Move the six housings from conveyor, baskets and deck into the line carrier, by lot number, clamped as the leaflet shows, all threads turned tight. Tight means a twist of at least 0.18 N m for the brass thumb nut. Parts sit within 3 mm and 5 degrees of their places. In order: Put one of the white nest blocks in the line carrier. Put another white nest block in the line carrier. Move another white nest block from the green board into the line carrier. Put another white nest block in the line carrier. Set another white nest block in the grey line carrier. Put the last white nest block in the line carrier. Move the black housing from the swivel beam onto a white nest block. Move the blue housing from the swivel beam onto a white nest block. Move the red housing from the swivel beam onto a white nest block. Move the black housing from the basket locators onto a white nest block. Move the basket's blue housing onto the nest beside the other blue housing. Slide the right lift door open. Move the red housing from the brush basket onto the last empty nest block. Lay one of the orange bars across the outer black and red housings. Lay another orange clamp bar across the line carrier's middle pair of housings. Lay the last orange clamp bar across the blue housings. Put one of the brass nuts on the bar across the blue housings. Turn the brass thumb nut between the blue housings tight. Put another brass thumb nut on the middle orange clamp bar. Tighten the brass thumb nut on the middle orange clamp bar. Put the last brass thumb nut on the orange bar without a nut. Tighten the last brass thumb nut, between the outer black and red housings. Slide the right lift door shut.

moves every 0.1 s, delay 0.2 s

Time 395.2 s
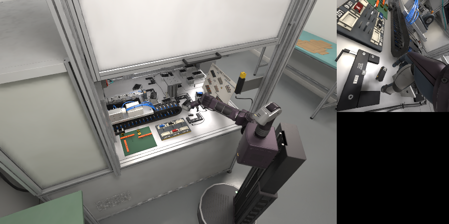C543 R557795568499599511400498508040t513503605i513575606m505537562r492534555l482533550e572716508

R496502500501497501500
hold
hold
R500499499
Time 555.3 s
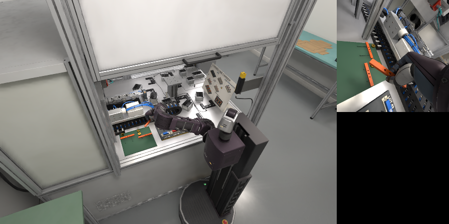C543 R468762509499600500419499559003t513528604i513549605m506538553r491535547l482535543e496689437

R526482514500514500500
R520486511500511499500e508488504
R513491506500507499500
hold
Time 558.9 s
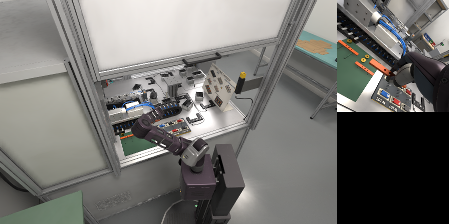C543 R472758497499600500465499594003t513528604i513549605m506538553r491535547l482535543e466687417

R500524499e499524501
R500520499e500522501
R501519499e501521501
R501518499e502520500
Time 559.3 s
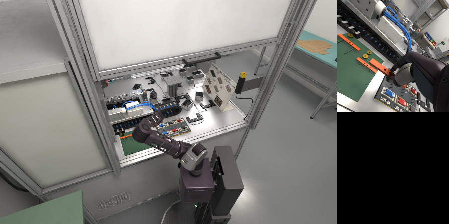C543 R472768497499600500465499594003t513528604i513549605m506538553r491535547l482535543e465697418

R501513499e503516499
hold
hold
hold
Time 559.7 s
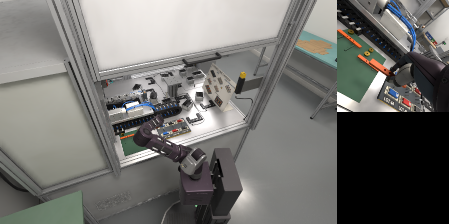C543 R472774497499600500465499594003t513528604i513549605m506538553r491535547l482535543e466703417

hold
hold
R505501502500504500500
R511502505500508500500
R517503509501513501500
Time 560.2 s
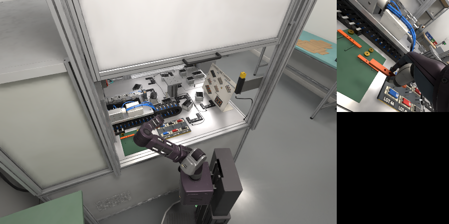C543 R472773497499600500465499594003t513528604i513549605m506538553r491535547l482535543e466703417

R522504512501516501500
R525505513501518501500
R526505514501519501500
R526505515501520501500
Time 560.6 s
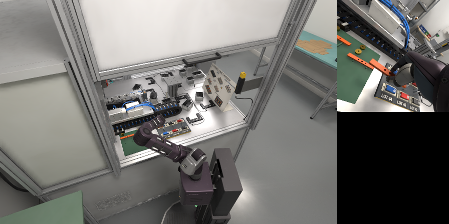C543 R478775500498600501480499598003t513528604i513549605m506538553r491535547l482535543e465705420

R525505515501519501500
R525505514501519500500e502503519
R526505514501520500500
R526505514501520501500
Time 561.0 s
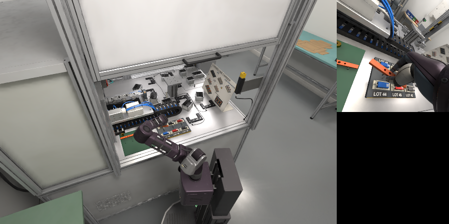C543 R489777506497600503507498600003t513528604i513549605m506538553r491535547l482535543e465707427

R526505515501519501500
R526505515501519501500
R526505514501520501500
R525506514501520501500
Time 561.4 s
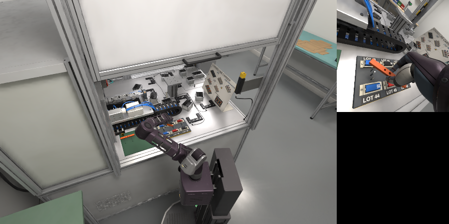C543 R499779513497600504534497594003t513528604i513549605m506538553r491535547l482535543e466708435

R525506514501519500500
R525505515501519500500
R526505514501520501500
R526505514501520501500
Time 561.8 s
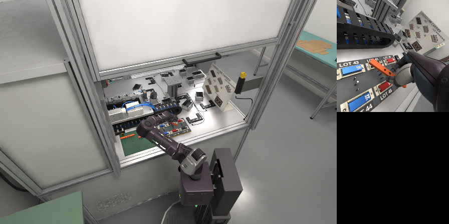C543 R509782519497600506558497581003t513528604i513549605m506538553r491535547l482535543e465715443

R526505514501520501500
R525505515501519501500
R525505515501519501500
R524507513501518501500
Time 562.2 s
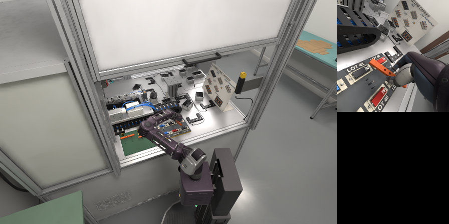C543 R520784525498600507578497562003t513528604i513549605m506538553r491535547l482535543e466726453

R522509511501517501500e513519523
R514514507501511500500
R506517503
R501513500
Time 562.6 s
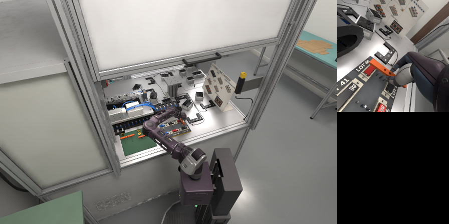C543 R530788532498600509593498538003t513528604i513549605m506538553r491535547l482535543e470737463

R500507499
hold
hold
hold
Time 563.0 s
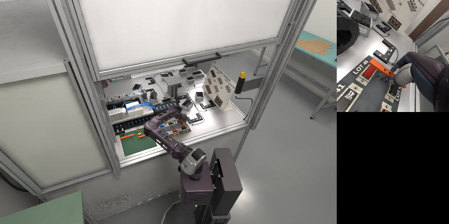C543 R531793532499600509593497536003t513528604i513549605m506538553r491535547l482535543e471739464

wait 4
R499500498
hold
hold
R500499499
hold
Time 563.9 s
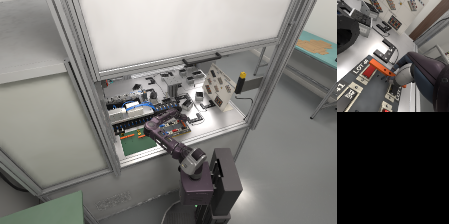C543 R531793532499600509593497537003t513528604i513549605m506538553r491535547l482535543e470739464

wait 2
R501500499499501500500
R501501499
R501501499499501500500
R500502499
hold
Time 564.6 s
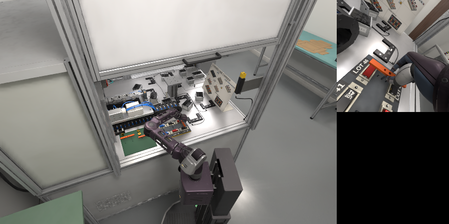C543 R531793532499600508593498536003t513528604i513549605m506538553r491535547l482535543e471740464

R500501499
R501501499
R501502499
R500502499
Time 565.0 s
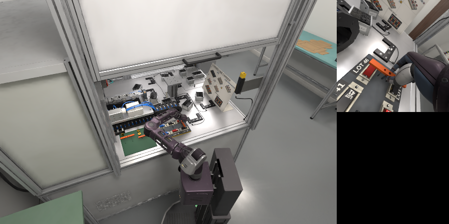C543 R531794532499600508593498535003t513528604i513549605m506538553r491535547l482535543e471740464

R500502499
R500503499
R501504499
R500505499
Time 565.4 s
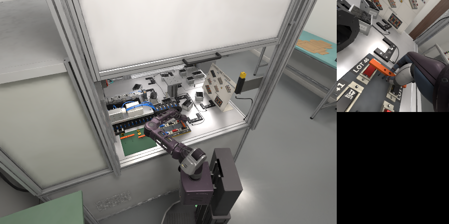C543 R531795532499600508593498535003t513528604i513549605m506538553r491535547l482535543e471741464

R500505499
R500504499
R500503499
R500503499
